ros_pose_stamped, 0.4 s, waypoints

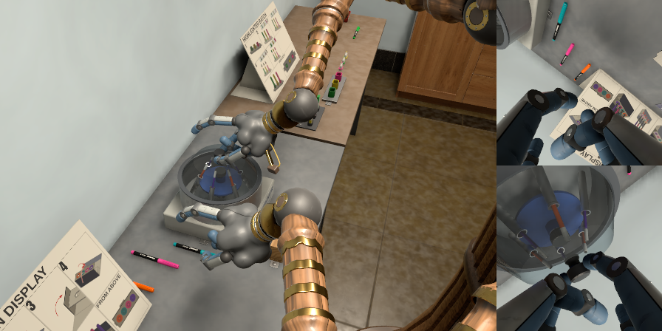R 645 -284 1038, 71 -11 -69, 70 -1 72, 47, tips 0 31 134, 22 -2 184, 0 97 179, -23 -6 184. L 601 62 1049, 60 -24 -77, -71 28 -64, 47, tips 0 -31 133, 17 0 179, 0 -97 179, -17 0 179. Base. Camera 454 676 1829, 9 -75 -65, -99 -14 2
right_pose: {position: {x: 0.6446, y: -0.2843, z: 1.0382}, orientation: {x: 0.668, y: 0.633, z: 0.240, w: 0.309}}
right_gripper: {position: 0.0471}
right_thumb: {thumb_x: 0.0000, thumb_y: 0.0307, thumb_z: 0.1336}
right_index: {index_x: 0.0222, index_y: -0.0016, index_z: 0.1840}
right_middle: {middle_x: 0.0001, middle_y: 0.0975, middle_z: 0.1787}
right_ring: {ring_x: -0.0233, ring_y: -0.0056, ring_z: 0.1845}
left_pose: {position: {x: 0.6013, y: 0.0615, z: 1.0490}, orientation: {x: -0.529, y: 0.777, z: -0.283, w: 0.190}}
left_gripper: {position: 0.0469}
left_thumb: {thumb_x: 0.0000, thumb_y: -0.0305, thumb_z: 0.1330}
left_index: {index_x: 0.0172, index_y: 0.0003, index_z: 0.1787}
left_middle: {middle_x: -0.0001, middle_y: -0.0970, middle_z: 0.1789}
left_ring: {ring_x: -0.0170, ring_y: -0.0004, ring_z: 0.1787}
base: {forward: 0.0000, left: 0.0000, turn_left: 0.000}

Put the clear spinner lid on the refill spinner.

right_pose: {position: {x: 0.6457, y: -0.2853, z: 1.0338}, orientation: {x: 0.665, y: 0.631, z: 0.245, w: 0.315}}
right_gripper: {position: 0.0474}
right_thumb: {thumb_x: 0.0000, thumb_y: 0.0308, thumb_z: 0.1337}
right_index: {index_x: 0.0141, index_y: -0.0002, index_z: 0.1809}
right_middle: {middle_x: 0.0001, middle_y: 0.0971, middle_z: 0.1785}
right_ring: {ring_x: -0.0152, ring_y: -0.0031, ring_z: 0.1815}
left_pose: {position: {x: 0.6020, y: 0.0615, z: 1.0487}, orientation: {x: -0.529, y: 0.777, z: -0.283, w: 0.191}}
left_thumb: {thumb_x: 0.0000, thumb_y: -0.0309, thumb_z: 0.1330}
left_index: {index_x: 0.0172, index_y: 0.0003, index_z: 0.1788}
left_middle: {middle_x: -0.0001, middle_y: -0.0968, middle_z: 0.1787}
base: {forward: 0.0001, left: -0.0001, turn_left: 0.000}
